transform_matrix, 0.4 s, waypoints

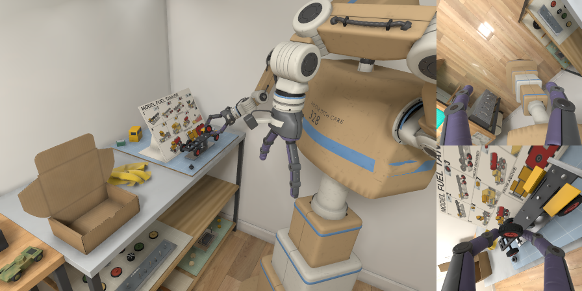R 324 -582 147, 78 -26 -57, -59 -1 -81, 37, tips 0 -24 145, 0 29 146. L 365 187 378, 0 0 -100, 0 -100 0, 126, tips 0 75 146, 0 -74 147. Base. Camera 634 616 690, -26 -85 -46, -96 27 3
right matrix: -0.209 -0.589 0.780 0.324 -0.965 -0.005 -0.263 -0.582 0.159 -0.808 -0.567 0.147; gripper: 0.037; thumb: 0.000 -0.024 0.145; index: 0.000 0.029 0.146
left matrix: 1.000 0.000 -0.002 0.365 0.000 -1.000 0.001 0.187 -0.002 -0.001 -1.000 0.378; gripper: 0.126; thumb: 0.000 0.075 0.146; index: 0.000 -0.074 0.147
base: 0.000 0.000 0.000

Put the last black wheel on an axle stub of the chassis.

right matrix: 0.069 -0.552 0.831 0.340 -0.850 -0.469 -0.240 -0.514 0.522 -0.690 -0.501 0.092; gripper: 0.023; thumb: 0.000 -0.009 0.140; index: 0.000 0.005 0.139
